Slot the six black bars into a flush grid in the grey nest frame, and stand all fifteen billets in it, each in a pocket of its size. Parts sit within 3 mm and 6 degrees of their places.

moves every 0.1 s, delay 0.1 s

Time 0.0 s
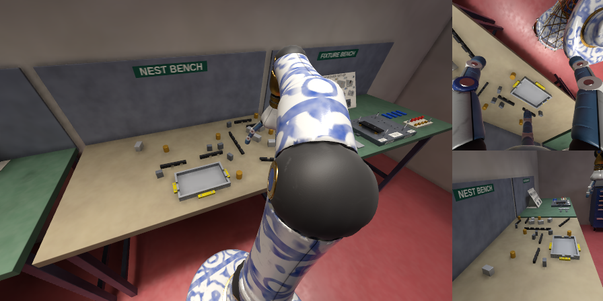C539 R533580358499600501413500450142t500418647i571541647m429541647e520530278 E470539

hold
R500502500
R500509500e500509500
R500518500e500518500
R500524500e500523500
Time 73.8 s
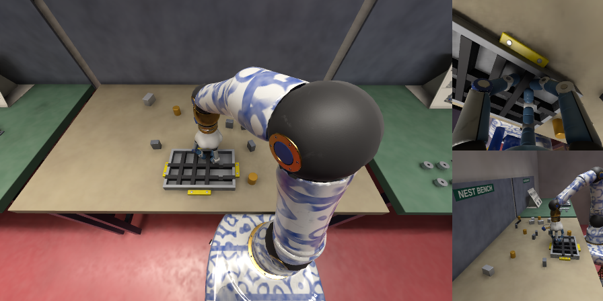C555 R481627338496600493600504499017t500478646i509508641m488509643e520528280 E500555

Ri508503504
Ri509503504
hold
Ri509503504
Ri509504505
Ri510504505
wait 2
R501493502t500495501i520508505m492504502
R503484504499499500500i524509506m490504503
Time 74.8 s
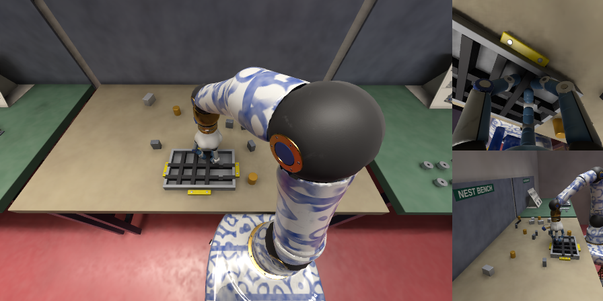C555 R481626338496600493600503499021t500477646i513510644m487510644e521527279 E500555

R511478513499495499500i524509504m490504502
R521477526500491497500t500498500i520507502m493502501
R531481537500486496500i502500500m496502501
R537487544500482495500t500499500i491497499
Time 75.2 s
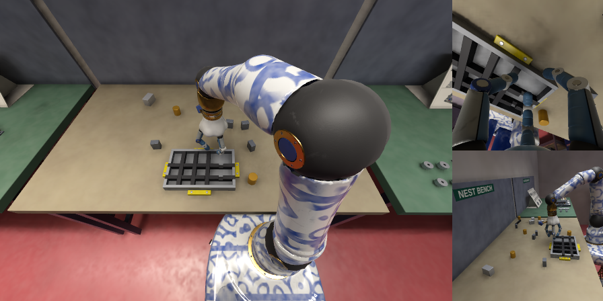C555 R489617348501600493599500512047t500473646i537519648m477513646e521528282 E500555

R541491547501481494500i488495498
R541493548502481494500m499500500
R541495547503480494500i496498499
R542496547503480494500e494511525
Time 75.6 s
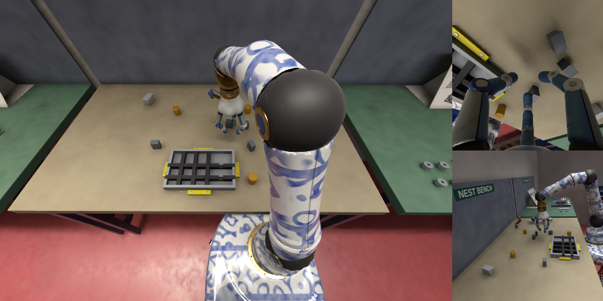C555 R507614368510599496592492539040t500472647i525514646m476514646e518532293 E500555

R541497547504480495500e496512525
R541498547504480495500
R542499548505480495500
R541499547505480495500
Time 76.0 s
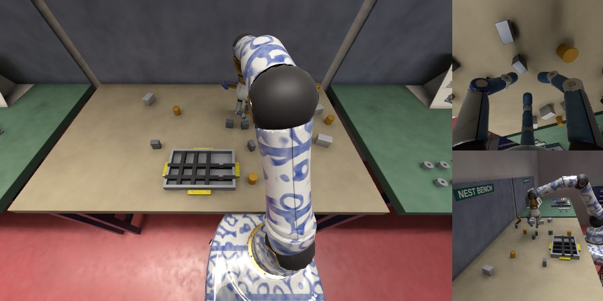C555 R525613388517598505576484563040t500472647i524514646m476514646e518537304 E500555

R541499547506480496500
R541500547506480497500
R542501548507480497500
R542502548507480497500
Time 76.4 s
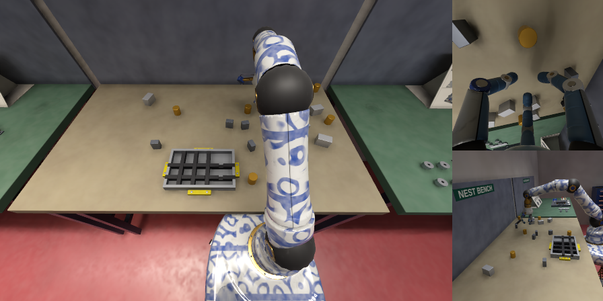C555 R542613408519597517553475581040t500472647i524514646m476514646e524544317 E500555

R541502547507480497500
R542503548507480498500
R542504548507480499500
R542505547508481499500
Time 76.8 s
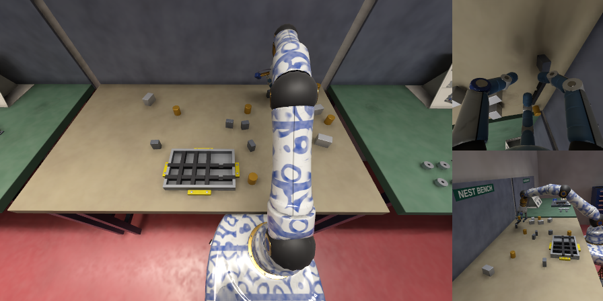C555 R560614428515594529527468591040t500472647i524514646m476514646e536556329 E500555

R535505541507484499500
R527505532506487500500
R520506524506491500500
R515506518507495499500
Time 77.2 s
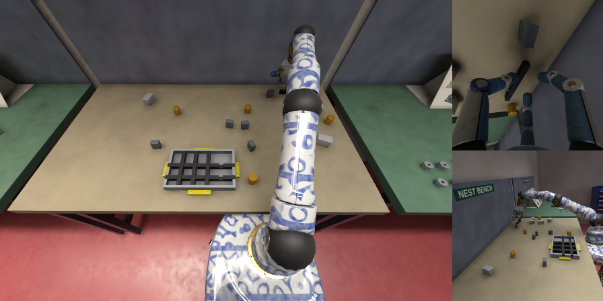C555 R572616442509592539509461591040t500472647i524514646m476514646e548573339 E500555

R508505511
R503503506
R501501503
hold
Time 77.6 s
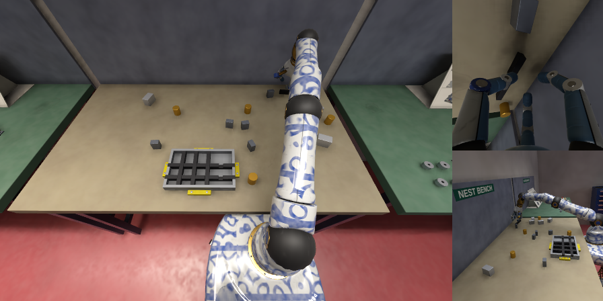C555 R574618445509590542507457590040t500472647i524514646m476514646e550576340 E500555

R500500500501500500500
hold
hold
hold
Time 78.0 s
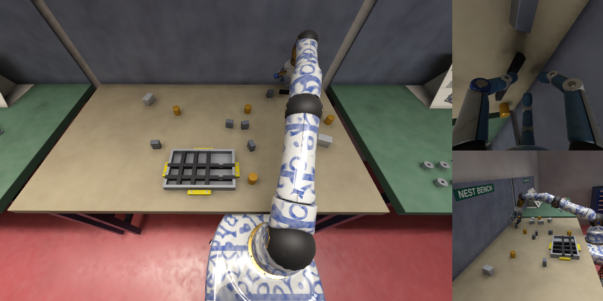C555 R574618445509590543507456590040t500472647i524514646m476514646e550574340 E500555

R499502498
R499505497499500500500
R499509497498500501500
R499515498497500501500
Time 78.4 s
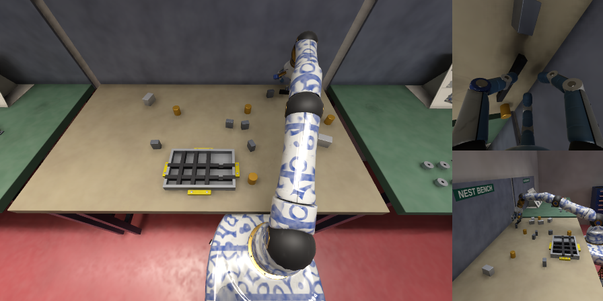C555 R574620444509590542507457590040t500472647i524514646m476514646e549573339 E500555

R500517499
R500515500498500500500t500503500i498499500m502499500
R500511500t500508500i493496500m507496500
R500508500t500512500i490494500m510494500
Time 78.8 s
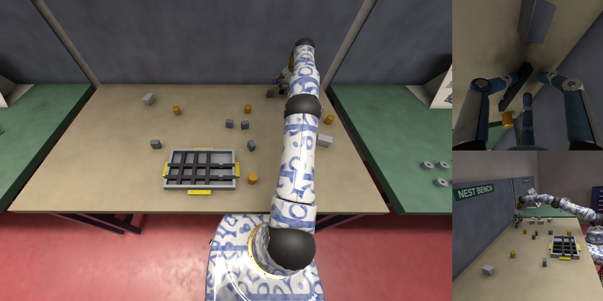C555 R574627444509592539508460591035t500475647i523513647m478513646e550576340 E500555

R499504499t500511500i490494500m510494500
R499502500t500503499i496498499m504498499
R500502500t500509495i488493493m511494493
Rt500516490i480487485m519488486
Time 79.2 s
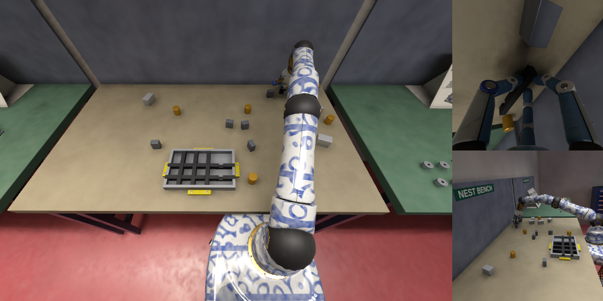C555 R574628444509592539508460591019t500482646i515510646m486509646e549575340 E500555

R500502500t500519489i477485483m522486484
Ri484487488m516488489
R500502500t500513494i492490494m509491494
Rt500509497i497493498m504493498
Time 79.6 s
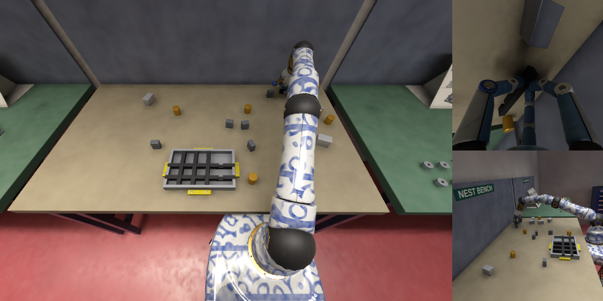C555 R574628444509591539508460591008t500485644i506509642m494508642e549575340 E500555

Rt500504499i502496501m499496501
Rt500502500i505497502m496498502
hold
hold
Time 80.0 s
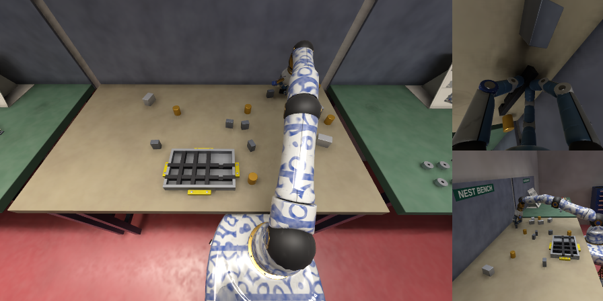C555 R574628444509591540508460591010t500484646i507509643m492509643e549575340 E500555

R500496500
R499488498500500500500t500505498i502496500m499497500
R493479487t500505498
R486474472
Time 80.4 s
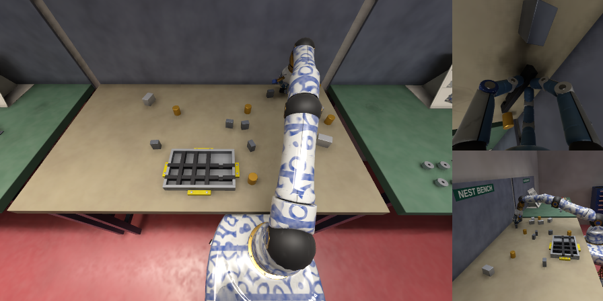C555 R573624442509591540508460591011t500484646i509508643m490509644e548570338 E500555

R479475457
R476482449500500500500
R474488446
R474491444
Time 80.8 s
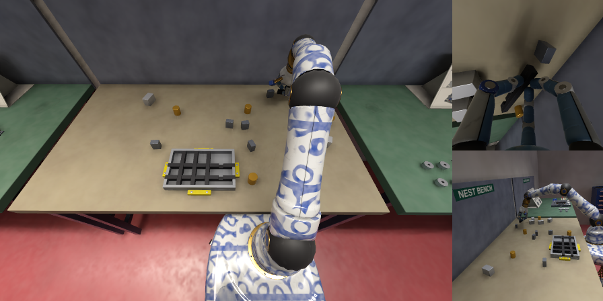C555 R564616422509591541508458590011t500484646i509508643m490508644e540545318 E500555

R474495445499500500500
R473497444
R473500444500500500500
R474502445
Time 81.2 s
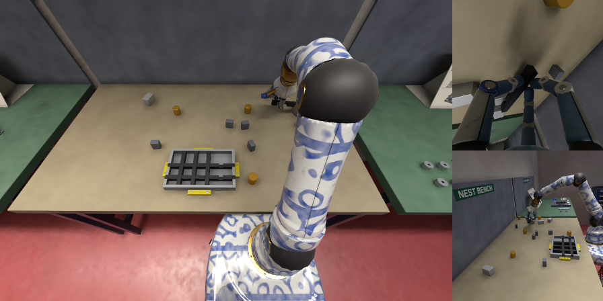C555 R553614399509590542508457590011t500484646i509508643m490508644e534531296 E500555

R474505445499500500500
R475507448
R480510457499500500500
R485511467
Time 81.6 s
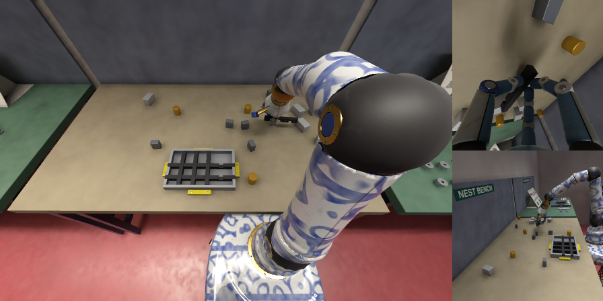C555 R543617378509590543507456590011t500484646i509508643m490508644e534526277 E500555

R489512478
R492512486
R496510493
R499505497
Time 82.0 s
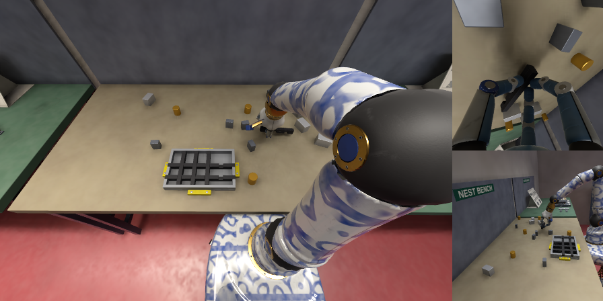C555 R539622371509590542508457590011t500484646i509508643m490508644e535525273 E500555

hold
hold
hold
R499498499504500496500
R498499498508500493500
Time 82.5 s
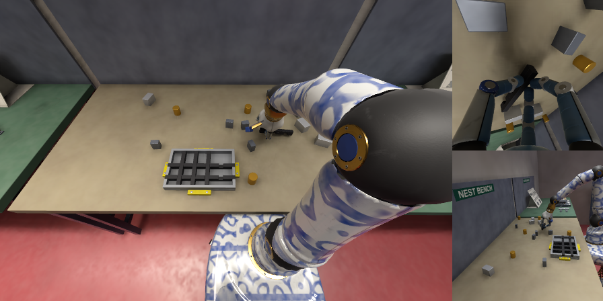C555 R539623370510590542508457590011t500484646i509508643m490508644e535525273 E500555

R497506498506500495500
R498514499
R500513500
R500508499501499500500i500497500
